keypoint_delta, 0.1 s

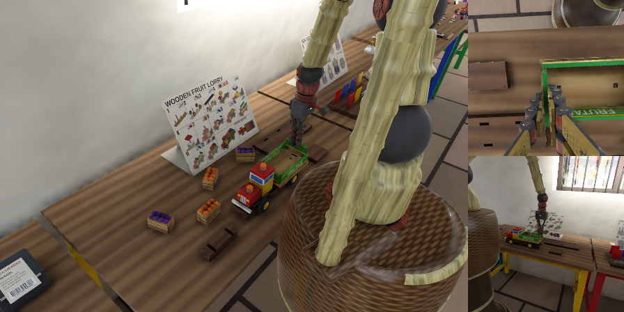R 266 731 1027, 0 100 -1, -65 0 -76, 6. Base. Camera 871, 3 62 79, 100 -4 0

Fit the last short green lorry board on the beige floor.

R500506500497499495504499504 B500500500
